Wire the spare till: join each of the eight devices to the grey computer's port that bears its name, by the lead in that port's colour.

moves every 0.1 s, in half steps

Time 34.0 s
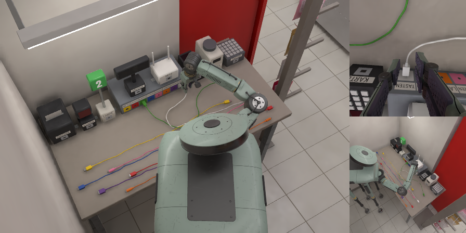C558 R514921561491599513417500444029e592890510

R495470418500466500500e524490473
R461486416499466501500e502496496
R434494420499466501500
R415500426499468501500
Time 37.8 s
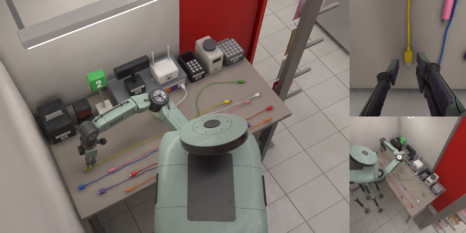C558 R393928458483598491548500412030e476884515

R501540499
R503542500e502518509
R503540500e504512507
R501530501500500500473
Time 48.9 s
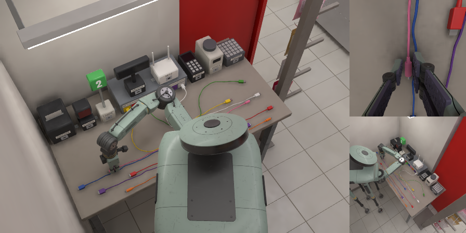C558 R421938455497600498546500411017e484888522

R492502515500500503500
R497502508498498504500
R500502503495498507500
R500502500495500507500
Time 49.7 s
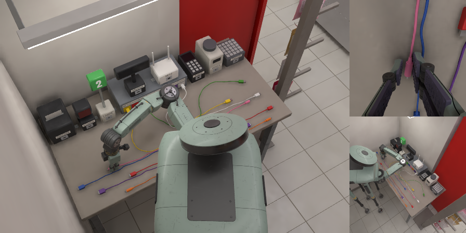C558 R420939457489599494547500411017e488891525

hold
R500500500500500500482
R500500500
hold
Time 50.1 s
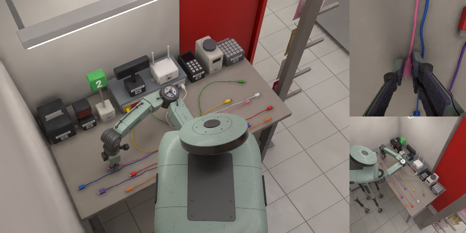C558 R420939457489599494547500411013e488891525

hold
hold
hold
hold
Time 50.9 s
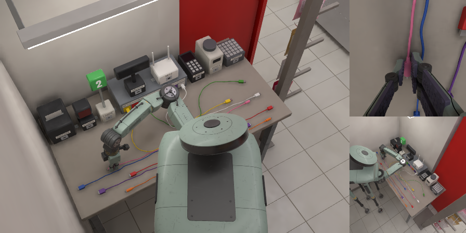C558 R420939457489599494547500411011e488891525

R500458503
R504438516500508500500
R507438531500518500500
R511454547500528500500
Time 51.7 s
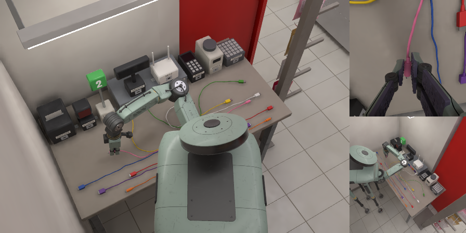C558 R423924472488599498517500401011e500882528

R513490561500536500500
R513490561500536500500
R516490561503536500500
R524490565503538500500e551486508
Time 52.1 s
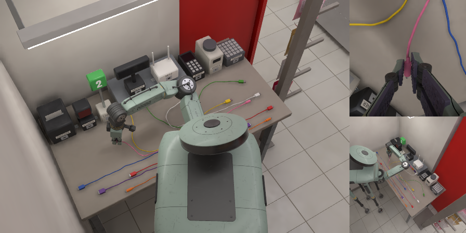C558 R426922485488599501490500401011e509881530

R531492566500536500500e556490508
R541494571500538500500e565494508
R550498574500538500500e572498507
R561500575500534500500e582500506
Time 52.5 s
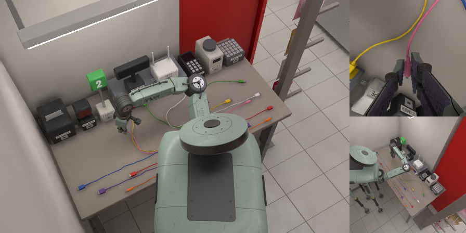C558 R434921499488599504464500407011e522880532

R572502578500534500500
R579506577501532499500
R585510574500528497500
R585512568500524497500
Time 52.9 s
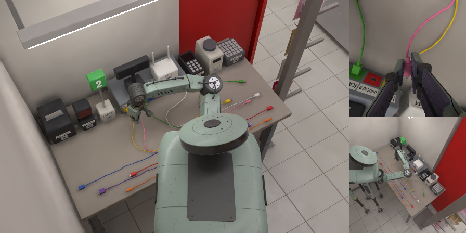C558 R450922515489599507444500417011e542882533

R587512567500522500500e597516484
R587512567500522500500
R588512566501522499500
R587512567501522499500
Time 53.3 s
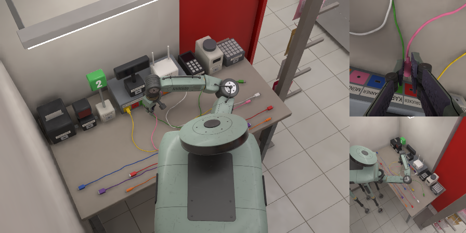C558 R468924529490599508431500427011e561886529

R582514568501524499500
R561522569500526500500e549516479
R538530568499526499500e527512488
R513532561501524499500e503508500
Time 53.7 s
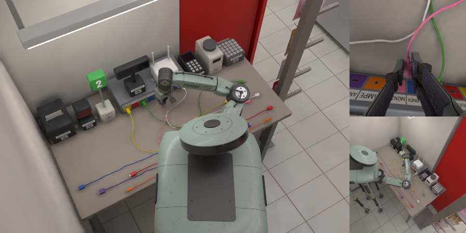C558 R481929543492599509419499441011e572891525

R495528545501518499500e490504507
R491516525501510499500e490502507
R494506508
hold
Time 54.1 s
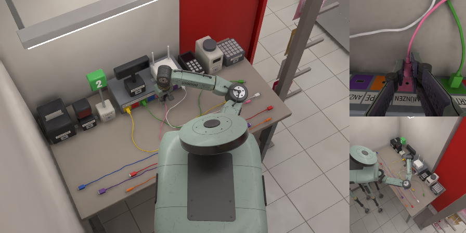C558 R481933550494599511415500448011e571891526

R499500499501500501500
R500500500
hold
R499500501
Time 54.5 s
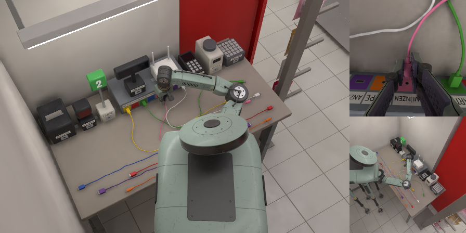C558 R481933550493599511415500448011e571892526

R494498508500502500500
R489498518
R488498522500502500500
R488500525
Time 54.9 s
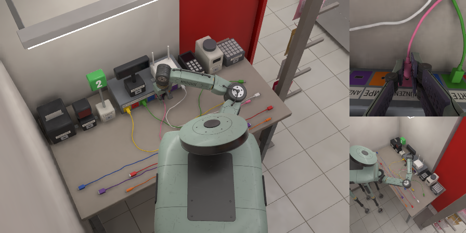C558 R479932553494599511414500449011e569892527

R486500524
R488500525
R489500521
R492500515
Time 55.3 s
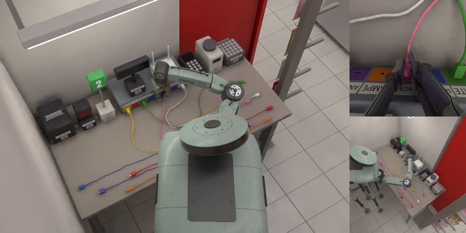C558 R478932555495599509414500449011e566892528

R498500507
R503500497
R502500496
hold
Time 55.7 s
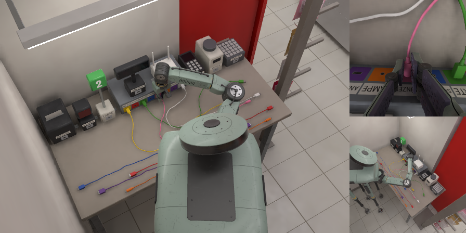C558 R478933554494599511414500449011e567892528

hold
R501498499499500501511
hold
hold
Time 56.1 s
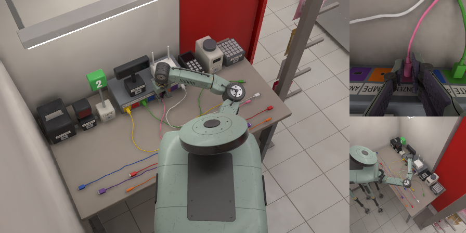C558 R478932554493599511414499450018e568892528

hold
R502490496
R506470489e505478493
R512454475500506500500
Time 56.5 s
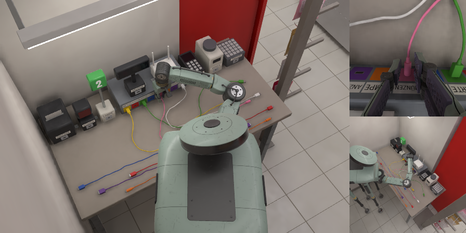C558 R478930553493599510414499449022e568891527

R521446458501516499500
R529452449500526500508
R536464450499532499500
R542478463499536499500
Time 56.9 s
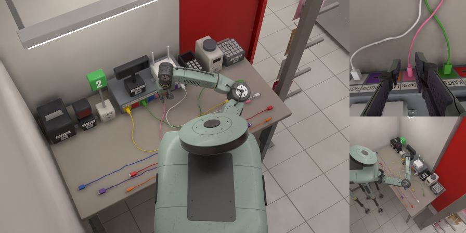C558 R484920544495599512407500464028e573884523

R552486482500538500500e538478468
R559494502500538500500
R564500517500538500500
R565502527500538500500
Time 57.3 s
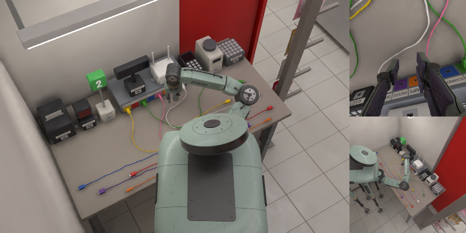C558 R496918543498599513400500490030e582882516

R568504532500540500500
R569504534501538499500
R569504534501538499500e532494467
R571504532501538499500e531492466
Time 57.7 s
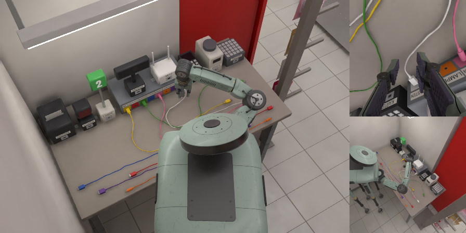C558 R510919550502599514402500518030e590882509

R568504530501538499500
R567504531501538499500
R568502532501538499500
R568502532501536499500
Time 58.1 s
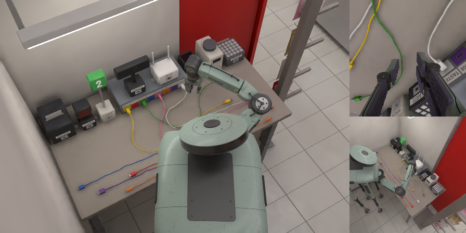C558 R524920557506599513410500544030e595882504

R570504531501536499500e518496475
R568504532501538499500e516494477
R568502532501538499500e512494481
R567504531501538499500e510498485
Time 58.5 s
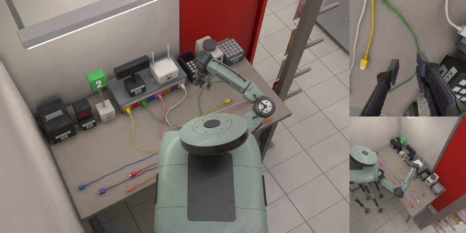C558 R539921563510599511426500567030e599881499

R568504532501538499500e509498486
R571504532501538499500e509500489
R570504531501538499500e506498492
R567504531501538499500e503496494
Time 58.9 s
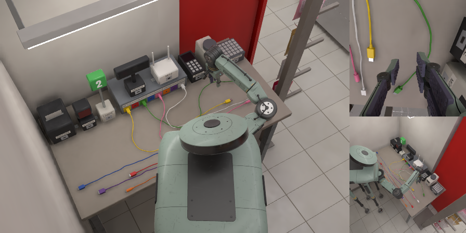C558 R553921570514599509446500584030e600881497

R568504532500538497500
R568504532500536497500
R567506531500536497500
R565508529503536497500
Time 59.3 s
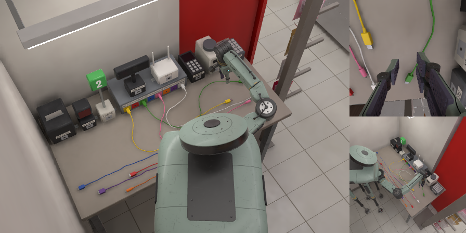C558 R567922577517599504471501596030e600881497

R561510528503534497500e495500507
R557514526501532499500e495500507
R554518526500530497500
R547520522500526497500
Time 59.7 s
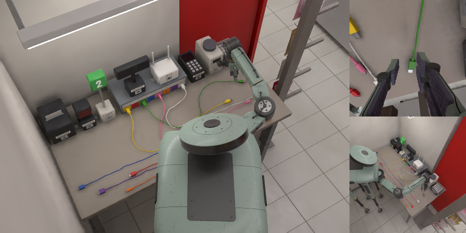C558 R579925582518598501494501600030e599882499

R542518519501524499500
R531514513501516499500
R514506506
hold
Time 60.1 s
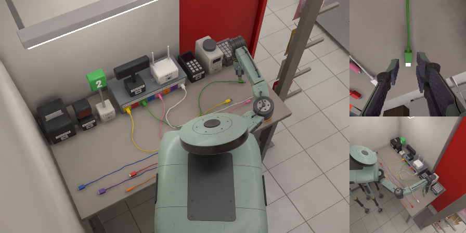C558 R586928585519598498506500600030e599884501

R499498501500500500500
hold
R500500500
R500508500500500500496
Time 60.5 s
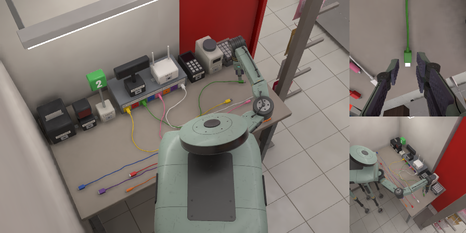C558 R586928585519598498506500600030e598884501

R500520500
R500532500
R500538500
R499538501e504512499
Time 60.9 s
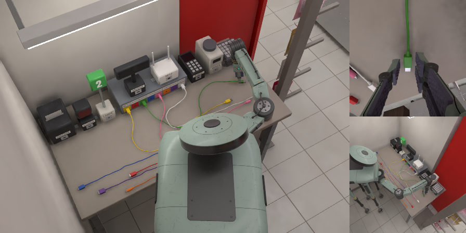C558 R586934585519598498507501600026e599887501

R497532500
R499522499500500500473
hold
R503504500
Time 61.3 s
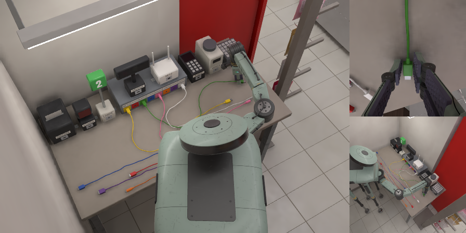C558 R585938585519598498507500600016e600889501

hold
hold
R500500500
R500488500
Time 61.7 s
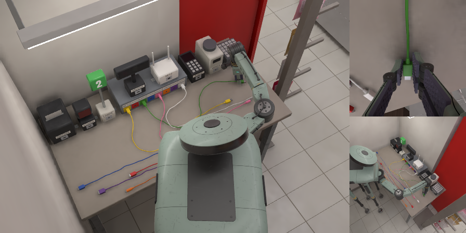C558 R586939585519598498506500600016e600889501

R500468500
R497448500500496500500
R493436501500486500500
R489444500500474500500
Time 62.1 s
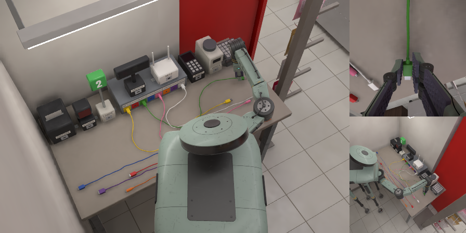C558 R585930585519598499503500600015e599885501

R486466499500466500500e499482493
R487486498500464500500e505488487
R486492499500464500500
R485494498500462500500
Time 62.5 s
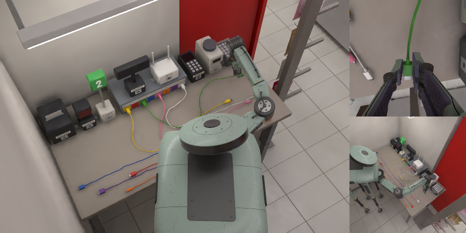C558 R582924585519598504478500597015e599882499

R485494498500462500500
R485492498500462500500
R485492498500464500500
R485492498500464500500e506498489
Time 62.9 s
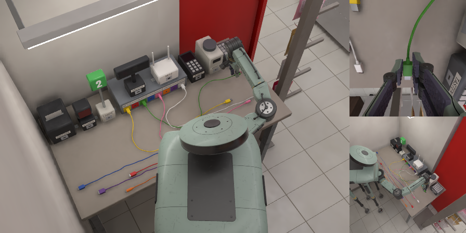C558 R579923585517598509452500588015e601883497

R486492499500462500500e505496490
R484490501499462501500
R485492498499464501500
R485492498500464500500
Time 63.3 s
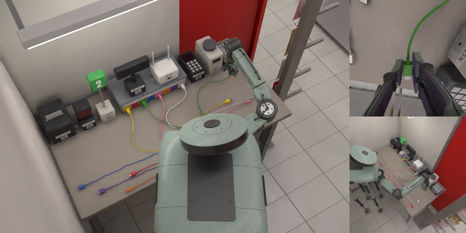C558 R576921585514598513431500572015e601883496

R483492497500462500500
R480494496500462500500
R476498495500462500500e505502493
R473500492500462500500e506502492
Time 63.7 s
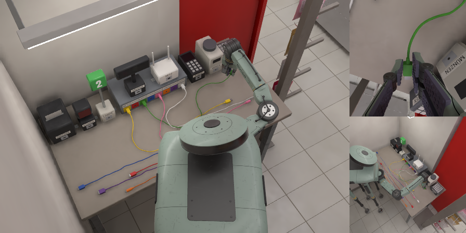C558 R572920584510598516414500551015e603884495

R468500489500462500500e506506495
R464502487499462501500e506508495
R461506484499464501500
R458508481500464500500
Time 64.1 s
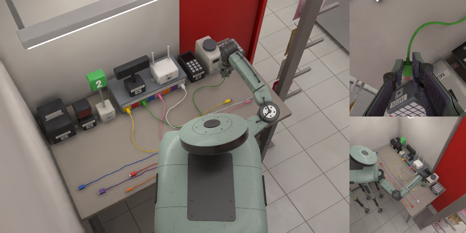C558 R564921581505598518403500526015e604885494

R453512478500462500500
R447514478499462501500
R444516478499462501500
R442516475500462500500e500512506
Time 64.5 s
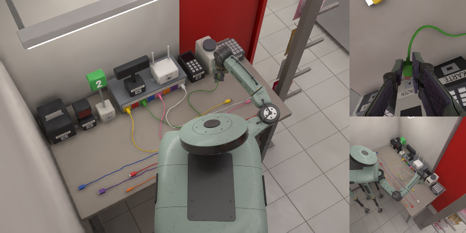C558 R554923576500598519400500498015e604889495

R443516474501464501500e501510501
R444516478500464503500
R451520488499464501500
R457522504500468500500
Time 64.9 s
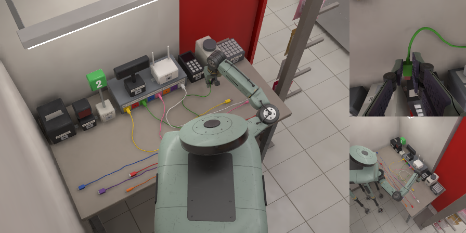C558 R543927572495598518404500473015e604892497

R464526517500470500500
R474526524500474500500
R481524526500480500500
R488518522500486500500
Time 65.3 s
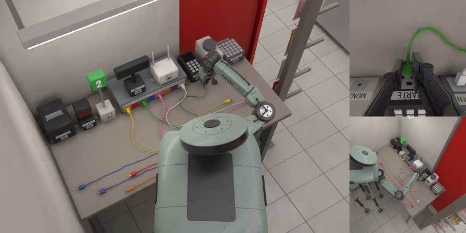C558 R537932576492598517411500455015e601896502

hold
hold
hold
R500500500
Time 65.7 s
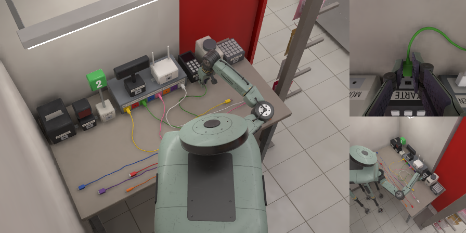C558 R536933578491598516412500453015e600897503

R497500506500498500500
R490500515500496500500
R486500524500496500500
R485500525e484492518
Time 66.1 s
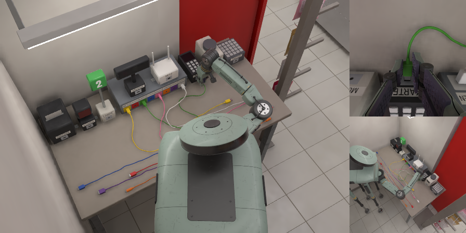C558 R534933581491598516413500451015e598897506

R488498525
R486500526
R486500526
hold
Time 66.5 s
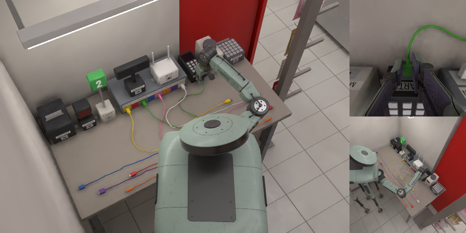C558 R533933583492599514413500450015e595895509

R495502513
R501502501
R503502497
R502500496
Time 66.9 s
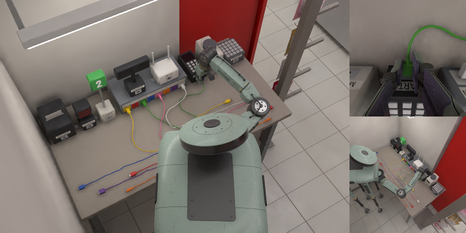C558 R533933583491598516413500450015e596896508

hold
hold
R500500497500500500510
hold
